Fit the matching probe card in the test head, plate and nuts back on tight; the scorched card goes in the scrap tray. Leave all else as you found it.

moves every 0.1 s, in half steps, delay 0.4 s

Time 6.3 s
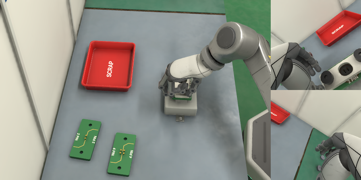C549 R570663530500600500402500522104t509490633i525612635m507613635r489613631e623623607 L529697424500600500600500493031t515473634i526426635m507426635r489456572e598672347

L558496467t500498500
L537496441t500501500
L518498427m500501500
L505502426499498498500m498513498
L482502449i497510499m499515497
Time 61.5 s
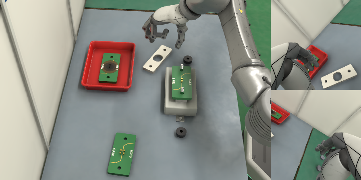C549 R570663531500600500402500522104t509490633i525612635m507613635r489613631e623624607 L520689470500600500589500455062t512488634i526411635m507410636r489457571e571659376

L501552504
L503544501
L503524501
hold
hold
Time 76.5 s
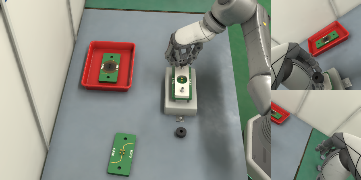C549 R570663531500600500402500522104t509490633i525612635m507613635r489613631e623624607 L533694450500600500600500508021t515468634i526431635m507431635r489453560e578658366

L503504501t501490498
L503502501t501490497
Lt501489497i499505498
Lt501488497i499506498
Lt501487496m499507497
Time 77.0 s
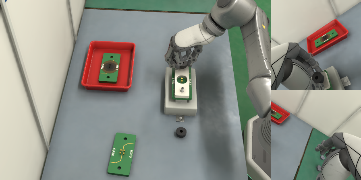C549 R570663531500600500402500522104t509490633i525612635m507613635r489613631e623624607 L533696450500600500600500508021t515468634i526431635m507431635r489453560e578660365

L501500502t501487497
L501500502500508500500t501485496i499507498m500508497
L503500501500520500500t501484495
L503500501502542499500t501484495
L503500501502566499500t501484495i499507498
L503500501500580500500t501485495
L503500501501586502500t501484495
L501500502503568501500t501485496
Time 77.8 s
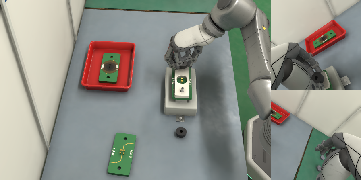C549 R570663530500600500402500522104t509490633i525612635m507613635r489613631e623624607 L533697450500600499600500498020t516468634i525431635m507431635r489453560e581660362

L501498502503534501500t501484496
Lt501484496
Lt501484496
Lt501484495
L496500508500498500500t501492498i500503499m500504499
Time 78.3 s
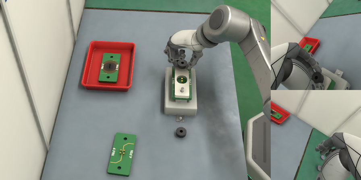C549 R570663530500600500402500522104t509490633i525612635m507613635r489613631e623624607 L533697450500600500579500439021t515468634i525431635m507431635r489453560e589658353

L483500517500494500500t500500499i500501500m500501500
L464500508500490500500t500499500i500499500m500499500e478506520
L449500482500488500500t501495499i500497500m500497500e491500508
L468500461500486500500t502491499i500497500m500497500e512494489
L520498455501486502500t501493499i500497500m500497500
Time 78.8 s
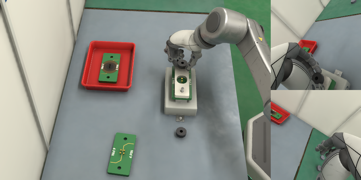C549 R570663530500600500402500522104t509490633i525612635m507613635r489613631e623624607 L532697451500600500579500439025t514474634i525433634m507434634r489453560e588659355

L560494474499488503500t500501500i500497501m500496501r500502504
L568494511498488501500t500501500r500501506
L557498543500488500500t500501500i500498501r500501506
L553502566501490497500i501508499m500499500r500501505
L532502563501490497500i500514498
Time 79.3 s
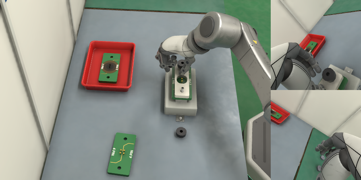C549 R570663530500600500402500522104t509490633i525612635m507613635r489613631e623624607 L531697444500600500585500448026t515471634i525429634m507429635r489454561e593657351

L492502549499490498500m501513497
L455498516499490498500i500501500m500510497
L442500479499490498500i500498500m500502499r500501501
L447500451500488500500m500499500r500501502
L455498439501488502500i500499500m500498501
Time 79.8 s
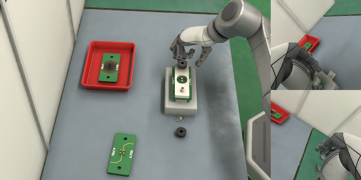C549 R570663531500600500402500522104t509490633i525612635m507613635r489613631e623624607 L538697456500600500591501458029t515472634i525428635m507426635r489456569e584660359

L480498443499488503500t502489499
L529498458499488503500t502489499e536480468
L562498491498488501500t500497500e521484481
L562496530500488500500t500501500
L545498559500488500500
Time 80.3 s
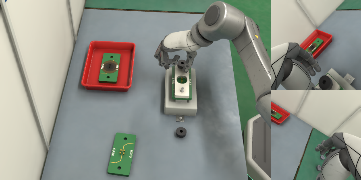C549 R570663530500600500402500522104t509490633i525612635m507613635r489613631e623624607 L527697445501600500595499468031t514474634i525427635m507427635r489457571e587660356

L537500574499490498500t500501500
L516500569499492498500i500512499
L480500545499492498500i500507499m501513497
L455498505500490500500i500501500m500510498
L452498465502488499500i500499500m500502500
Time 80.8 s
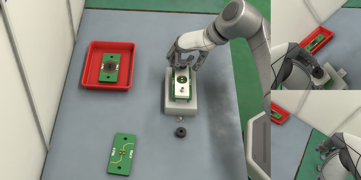C549 R569663530500600500402500522104t509490633i525612635m507613635r489613631e623624607 L537697452499600500598501479038t515472634i526423636m506415637r489457571e583659360

L462500438502488499500i500498500m500499500
L471498430500490500500m500498500
L493500437499488503500t502490499
L538500467499488503500t502489499m500499501
L562498506498488501500t501497500e502490499
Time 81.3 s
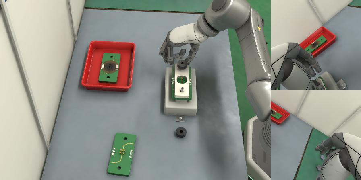C549 R570663531500600500402500522104t509490633i525612635m507613635r489613631e623624607 L530697451501600501599499488038t513482635i526427635m507428635r489457571e580661363

L555496545500490500500t500500501
L533496569499490498500t500501500
L518500582499490498500t500501500
L499500569499490498500i499512499
L472500537499490498500m501514497
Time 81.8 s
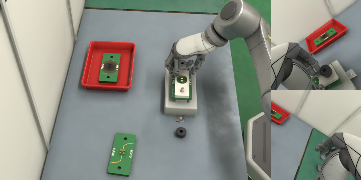C549 R570663530500600500402500522104t509490633i525612635m507613635r489613631e623624607 L536697446499600501600501500032t515471634i525420636m507426636r489457571e584659359

L455498492500490500500i500501500m500510497
L463498453500490500500i500499500m500502499
L478500430501488502500m500498500
L491498424501488502500m500497501
L511498439500488500500t502490499e535484456
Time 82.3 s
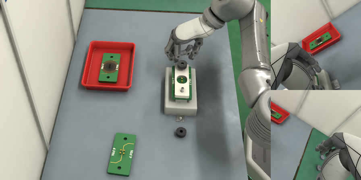C549 R570663531500600500402500522104t509490633i525612635m507613635r489613631e623624607 L533697458500600500600500509029t515472634i525428635m507427635r489457571e573661372

L545500477500490500500t502488498
L559498522498490501500t501497499
L540496555498488501500
L514498573499488498500t500502501e446486574
L499500583501490497500i501507499e449460581
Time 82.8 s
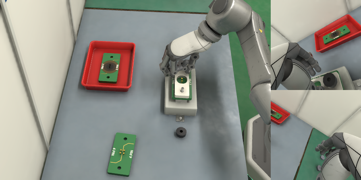C549 R570663530500600500402500522104t509490633i525612635m507613635r489613631e623624607 L533697443500600501598500520029t515472634i525427635m507426635r489457571e581659362

L485498566500492500500i500512498e465452565
L463498528500490500500i500505499m501514497e485460535
L458496481500488500500i500500501m500510497e505478494
L475498442500488500500i500498501m500502500e522490465
L497500425501490502500m500498501e536494446
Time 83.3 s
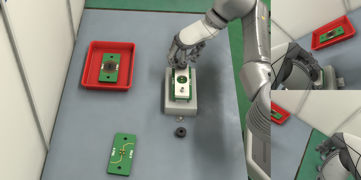C549 R569663530500600500402500522104t509490633i525612635m507613635r489613631e623624607 L535697457500600500595500531033t515473634i526427635m507420637r489457571e571653377

L510498423501490502500
L526498443500488500500t502490499
L549500490500488500500t502489498
L554498519500492500500t501497499
L532496519t500501500
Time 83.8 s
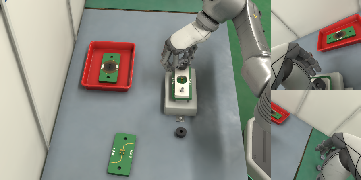C549 R570663531500600500402500522104t509490633i525612635m507613635r489613631e623624607 L530697445500600500592500540038t513481635i525426636m507427635r489457571e577648368

hold
L504498502499500498500
hold
hold
L497498531e481486532
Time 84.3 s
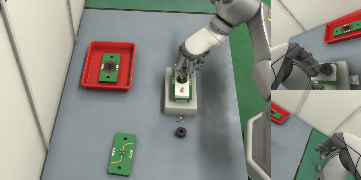C549 R570663531500600500402500522104t509490633i525612635m507613635r489613631e623624607 L539697445500600501589500546030t515472634i525426636m507426636r489457571e578648368

L492498562e467464562
L485498576e463462574
L479500572i501512498e466482567
L468500542i500511498m501511498
L459500497i500502500m500514497
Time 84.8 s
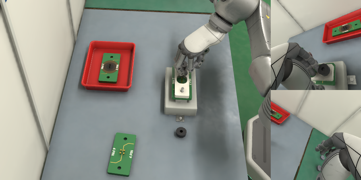C549 R570663530500600500402500522104t509490633i525612635m507613635r489613631e623624607 L537697450500600500589500547035t515472634i525416637m507426636r489457571e575644374

L472498452501500502500m500504499
L494498429i500498500m500499500
L511498424
L520498430
L537500465t502488499
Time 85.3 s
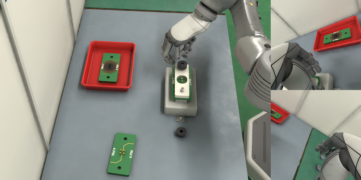C549 R570663531500600500402500522104t509490633i525612635m507613635r489613631e623624607 L529697455501600500589500546029t515473634i526427636m507428635r489457571e572642379

L551500511e499492506
L531498549t500498500e474492540
L499496566t500501500
L481498571i500501500
L478500566i499507499
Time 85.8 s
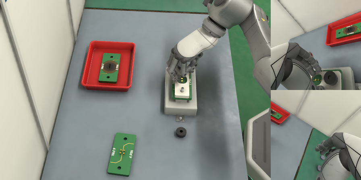C549 R570663530500600500402500522104t509490633i525612635m507613635r489613631e623624607 L536697444500600501589500546029t515472634i526426635m507426635r489457571e579642368

L471498539m500507498
L468496500i500501500m500508498
L480498458m500502500
L499500432i500499500
L512500426m500499500
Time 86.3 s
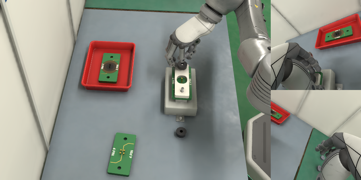C549 R570663531500600500402500522104t509490633i525612635m507613635r489613631e623624607 L532697458500600500589500546030t515472634i525427635m507425635r489457571e570642382

L519498429m500499500e542494442
L537498465t502489499e526490467
L551500511
L530498547t500498500
L498496564t500501500
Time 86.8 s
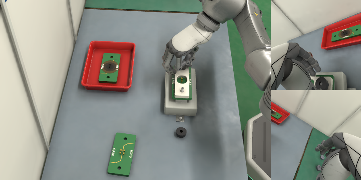C549 R570663531500600500402500522104t509490633i525612635m507613635r489613631e623624607 L531697444500600500589500546035t514477635i525426635m507427635r489457571e579642369

L481498571
L477500569i501507499
L471498542m501506499
L468498503i500501500m500508498
L482496459m500502499
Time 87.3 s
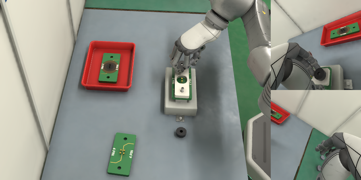C549 R570663530500600500402500522104t509490633i525612635m507613635r489613631e623624607 L535697452500600500588500547034t515472634i525422636m506421636r489457571e573642377

L501498438e531494447
L519498460m500499500
L526500489
L518500502t501494499
Lt501496499
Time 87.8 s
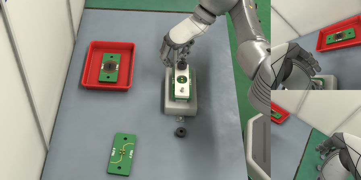C549 R570663531500600500402500522104t509490633i525612635m507613635r489613631e623624607 L529697452500600501589500546032t514475634i526427635m507427635r489457571e574642376

Lt500499500
hold
Lt500501500i500501500m500501500
L503500501500504500500t500501500i500504500m500504500
L503502501500506500500
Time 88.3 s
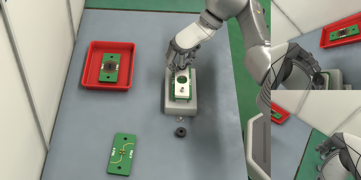C549 R570663531500600500402500522104t509490633i525612635m507613635r489613631e623624607 L533697450500600500589500546030t515473634i526427635m507427635r489457571e575641375

L502502499500506500500i500504500m500504500
Li500504500m500504500
L503498501500502500500i500504500m500504500
L503498501500506500500t500495500i500501500m500501500
L503498501500522500500t501485496i499505498m500505497r500499498
L503498501500540500500t502474492i498511496m499511495r500500497
L503498501501560502500t503468488i498515494m499514493r500500497
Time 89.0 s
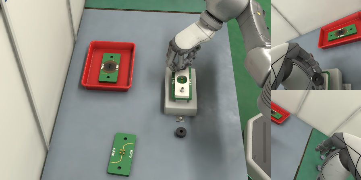C549 R570663531500600500402500522104t509490633i525612635m507613635r489613631e623624607 L533697450500600500590500543025t515473634i526432635m507432635r489457571e575642374

L503496501503574501500t503471489r500500497
L502496499502582499500t503469489i497515495m500515494r500500497
L500496500500586500500t503470488r500500497e549500447
L500496500501586502500t502470489r500499497
L500496500503586501500t502469488r500499497
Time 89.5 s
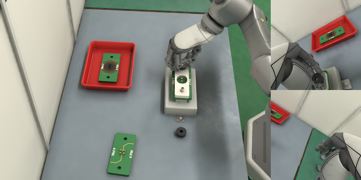C549 R570663531500600500402500522104t509490633i525612635m507613635r489613631e623624607 L533698450500600500600500510018t516468633i526434634m506433634r489456568e582644364

L500496500503586501500t502470488m501515493r500499497
L500496500503580501500t502469488
L499496503503552501500t502469488i498516494r500499498
L501498502500486500500t502469488
Lt502468488r500498499
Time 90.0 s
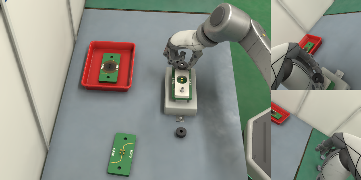C549 R570663530500600500402500522104t509490633i525612635m507613635r489613631e623624607 L533697450500600499579499438018t515469634i525434635m505434635r489455563e592643354

Lt502469488
L503498501t502469487i498514494
Lt502469487
Lt501477492i498510496m499511495
Lt500493499i499503500m500503499
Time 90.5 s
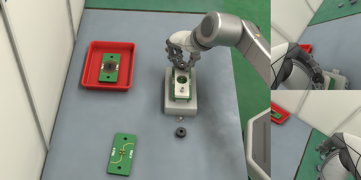C549 R570663531500600500402500522104t509490633i525612635m507613635r489613631e623624607 L533697450500600500569500428019t515469634i526435635m507433635r489453560e593643354

L503496501t500501500i499500500m500499500
Li500499500
L503492501
L503474501t500501500i500499500m500499500
L502460496t500503500i499497500m500497500
L501458484500498500500t499506500i499491500m500493500r500502504
L500466468500496500500t499508500i500489500m500490500r500501505
L497480443500490500500t499505500i500491500r500501506
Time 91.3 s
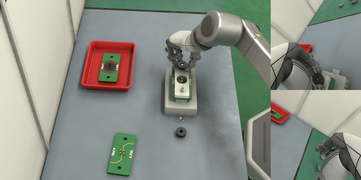C549 R570663531500600500402500522104t509490633i525612635m507613635r489613631e623624607 L533696450500600500569500427023t515471634i526432635m507431635r489453560e593642354

L497492422500484500500r500501506
L496498403500476500500
L497498393498470501500r500502504
L497498393498466501500
L497498397500468500500
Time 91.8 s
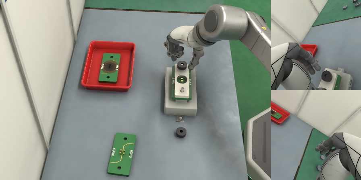C549 R570663531500600500402500522104t509490633i525612635m507613635r489613631e623624607 L532689441500600500572500431042t514479634i526421635m507420635r489455566e601639348

L497502415500474500500
L497508432497480499500
L498518451497486499500
L499528464498490501500
L502544479500492500500
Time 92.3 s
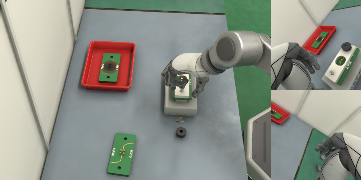C549 R570663530500600500402500522104t509490633i525612635m507613635r489613631e623624607 L531689414500600501588500453043t514479634i525420635m507420635r489457571e619637340

L504554488500494500500
L502552496
L502542499
L501522502
hold
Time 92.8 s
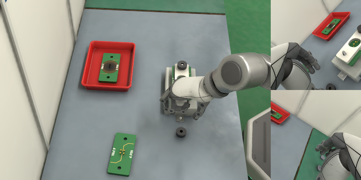C549 R570663530500600500402500522104t509490633i525612635m507613635r489613631e623624607 L530697403500600500593500463043t514479634i525420635m507420635r489457571e623638338

hold
L504496502
hold
L501500502t500498500i500502500m500501500
L499514503t500495500m500503500
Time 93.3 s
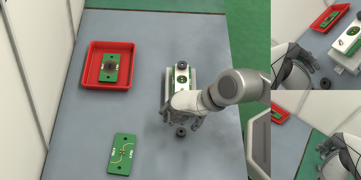C549 R570663530500600500402500522104t509490633i525612635m507613635r489613631e623624607 L530705403500600500593500463043t514479634i525420635m507420635r489457571e622639338

L499528503t501484497i499507499m500508498r500499498
L500536500t500497500i500501500m500502500r500499500
L500538500500498500500t499504501i500498501m500498501r500500501
L501530502i501497501m500496501
L501520502
L503510501t500502500
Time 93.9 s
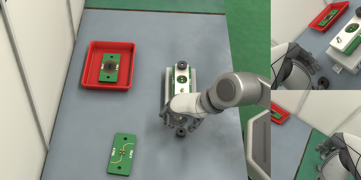C549 R570663530500600500402500522104t509490633i525612635m507613635r489613631e623624607 L530710403500600500593500463027t516469633i525425635m507426634r489456570e621641338

hold
hold
hold
Lt500497500i500503500m500502500
Lt501494500i500507500m500506500
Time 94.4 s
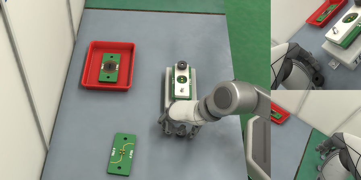C549 R570663530500600500402500522104t509490633i525612635m507613635r489613631e623624607 L530715403500600500593500464039t514477634i526422636m507422635r489457571e620643338

Lt501491500i500510500m500509500
Lt502490500i500507499m500510500
Lt501496500i500507499m500505500
Lt500500499i499503499m500501499
Lt500495498i499504499m500503498r500500498
Lt501488497i499506499m499505498r500500497
L501494502t501485496i499506498m499505498r500500497
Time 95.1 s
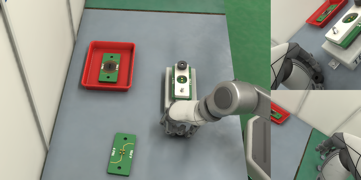C549 R570663530500600500402500522104t509490633i525612635m507613635r489613631e623624607 L530715403500600500593500464022t515469635i526430635m507430636r489457571e620643338

L501478502t501486496i499507498m500506498r500500497
L501458502t501487496i499508498r500500497
L504434502500494500500t501487497r500500497
L504422502500488500500t500487497r500500497
L502424503498484501500t500487497r500499497
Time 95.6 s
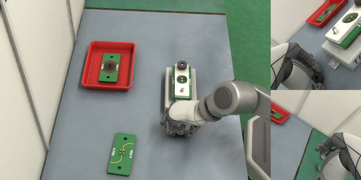C549 R570663530500600500402500522104t509490633i525612635m507613635r489613631e623624607 L530714403500600500593500464020t516468634i526431635m506431635r489457568e620642338

L503438508498482501500t501487496r500499497
L502452513500482500500t501487496r500499497e487490509
L503464522500482500500t501487496r500499498
L503472532500482500500t500487496
L504482541500482500500t500487496r500498499
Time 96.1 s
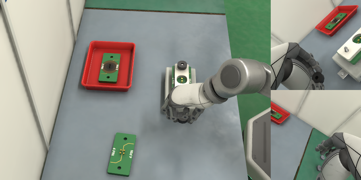C549 R570663530500600500402500522104t509490633i525612635m507613635r489613631e623624607 L530698403500600500596500473020t516468634i526431636m507432635r489456563e622639338

L506488554500478500500t500487497
L507494566500474500500t500487497
L505498574498474501500t500487497
L504502573498478501500t500487496
L504508555500486500500t500487496
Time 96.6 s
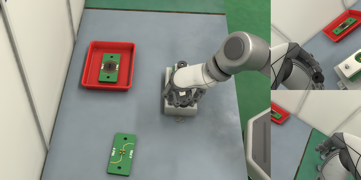C549 R570663530500600500402500522104t509490633i525612635m507613635r489613631e623624607 L530690412500600500600500492020t516468634i526431636m507431635r489453560e614638341

L506512533t500487496
L505508514t500487496
Lt500487496
Lt500487496
Lt500487496
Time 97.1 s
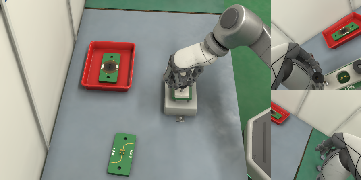C549 R570663531500600500402500522104t509490633i525612635m507613635r489613631e623624607 L531692427500600500600500508020t516468634i526431636m507432635r489453560e599641349

L503500501t500487497
L506502498t500487497
L508504497t500487497
L506506498t500487496
L503506501t500486496
L501508502t500486496
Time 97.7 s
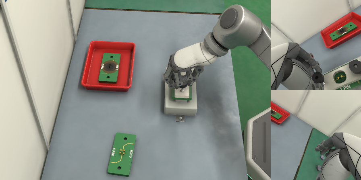C549 R570663531500600500402500522104t509490633i525612635m507613635r489613631e623624607 L531693428500600500600500508020t516468634i526431636m507432635r489453560e599641349

L501508502t500487496
L503506501t500487496
L503506501t500487496
L503506501t500487496
L503504501t500487496
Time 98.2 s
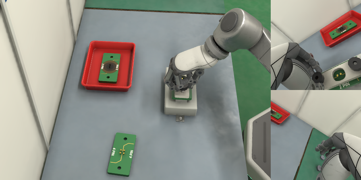C549 R570663531500600500402500522104t509490633i525612635m507613635r489613631e623624607 L532695427500600500600500508020t516468634i526431636m507432635r489453560e599642349

Lt500487496
L503500501t500487497
Lt500487497
Lt500487497
L503500501499502498500t500485496i498509498m499506498
L503500501500514500500t500484495i498509497
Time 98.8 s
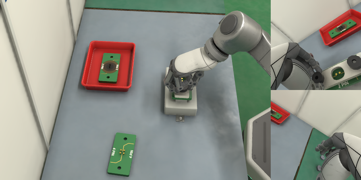C549 R570663531500600500402500522104t509490633i525612635m507613635r489613631e623624607 L532697427500600500600500508020t516468634i526431636m507432635r489453560e599642349

L503500501500532500500t500484495m499507497
L503500501500556500500t500484495m500507498
L503500501500576500500t500485495i499510497e540490477
L503500501500586500500t500485495
L503500501500580500500t500485495
L503500501503548501500t500485495
L503500501503518501500t499485495
